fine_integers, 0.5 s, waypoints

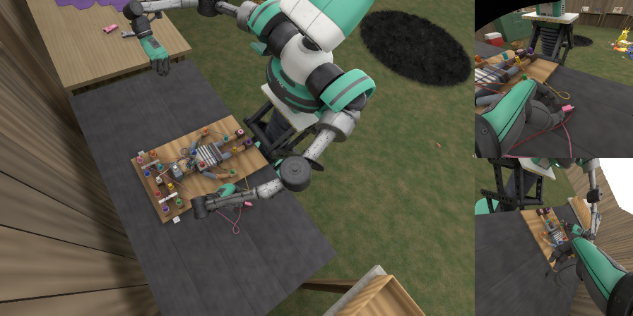R 454 -345 224, 19 8 -98, -39 92 0, 11, tips 22 31 124, 21 63 126, 5 50 120, -9 33 67, -20 34 60. L 419 241 28, -43 44 -79, 73 68 -1, 8, tips 22 -31 124, 21 -63 126, 5 -45 116, -9 -33 67, -20 -34 60. Base. Camera 671 409 928, -34 -33 -88, -83 55 12
45408,-34485,22433,-5832,28794,640,1099,2208,3084,12446,2110,6329,12584,483,5038,11991,-914,3255,6692,-1974,3406,6014,41923,24102,2787,-10037,-22979,-3308,833,2157,-3065,12419,2110,-6325,12577,466,-4471,11635,-888,-3286,6691,-1964,-3446,6016,0,0,0

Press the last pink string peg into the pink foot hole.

45406,-34488,22420,-5833,28795,642,1135,2198,3092,12448,2107,6334,12583,470,5021,12034,-937,3255,6682,-1909,3421,6023,40688,25066,676,-10187,-22928,-3365,801,2126,-3056,12502,2111,-6320,12578,468,-4457,11625,-885,-3286,6753,-1905,-3455,6015,-1,-5,1
